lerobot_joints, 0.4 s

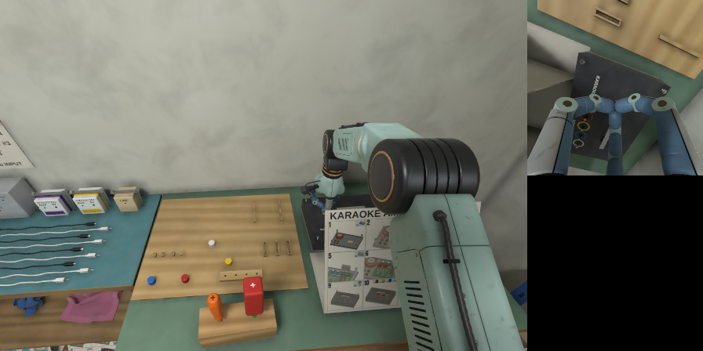R joints 0 48 68 1 58 5, 616 2 130, -2 1 -100, 100 -9 -2, 3, tips 0 -10 133, 9 4 133, -8 5 133. Torso joints 301. Base. Camera 55 209 762, 75 -1 -66, -2 -100 0
{"j1.pos": 0.1, "j2.pos": 48.4, "j3.pos": 68.4, "j4.pos": 0.9, "j5.pos": 58.4, "j6.pos": 4.7, "grip.pos": 2, "thumb_x.pos": 0.0, "thumb_y.pos": -9.6, "thumb_z.pos": 133.1, "index_x.pos": 8.5, "index_y.pos": 3.9, "index_z.pos": 132.5, "middle_x.pos": -8.3, "middle_y.pos": 5.0, "middle_z.pos": 132.8, "t1.pos": 301.2, "forward.pos": 0.0, "left.pos": 0.0, "turn_left.pos": 0.0}

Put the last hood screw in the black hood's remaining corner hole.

{"j1.pos": 7.9, "j2.pos": 52.1, "j3.pos": 61.0, "j4.pos": 3.1, "j5.pos": 64.8, "j6.pos": 2.6, "grip.pos": 0, "thumb_x.pos": 0.0, "thumb_y.pos": -4.7, "thumb_z.pos": 129.2, "index_x.pos": 5.8, "index_y.pos": 2.2, "index_z.pos": 130.8, "middle_x.pos": -3.0, "middle_y.pos": 1.2, "middle_z.pos": 128.8, "t1.pos": 301.2, "forward.pos": 0.0, "left.pos": -0.2, "turn_left.pos": 0.0}
